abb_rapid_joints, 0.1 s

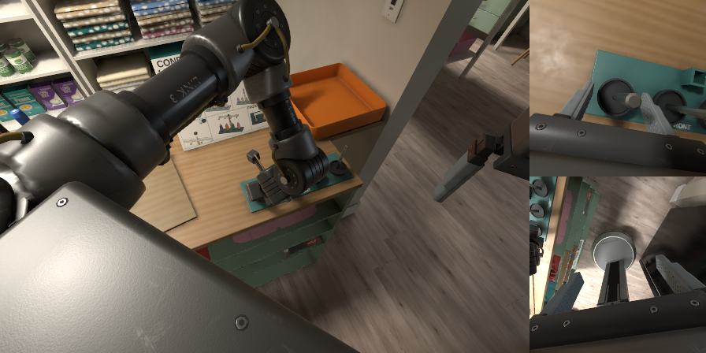R joints 132 24 -91 130 -76 39 -160, 363 -136 1269, 0 0 -100, 0 -100 0, 110. L joints 96 2 -142 117 -70 -25 77, 453 236 911, 32 39 -87, 77 -63 0, 70. Torso joints 838. Base. Head 29 54. Camera 114 36 1524, 51 29 -81, 49 -87 0
T_ROB_R: MoveAbsJ [131.9,24.0,-91.3,129.5,-75.5,39.2,-159.7], vmax, fine, tool0;
T_ROB_R: g_MoveTo 110.0;
T_ROB_L: MoveAbsJ [95.7,1.6,-142.0,116.9,-70.0,-25.3,76.7], vmax, fine, tool0;
T_ROB_L: g_MoveTo 69.8;
Set_torso [838.1];
Set_base [0.0,0.0,0.0];
Set_head [29.3,54.2];

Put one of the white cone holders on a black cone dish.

T_ROB_R: MoveAbsJ [132.0,24.0,-91.3,129.6,-75.5,39.2,-159.6], vmax, fine, tool0;
T_ROB_L: MoveAbsJ [102.1,3.5,-139.4,122.9,-71.6,-21.7,77.9], vmax, fine, tool0;
Set_base [-0.1,0.0,0.0];
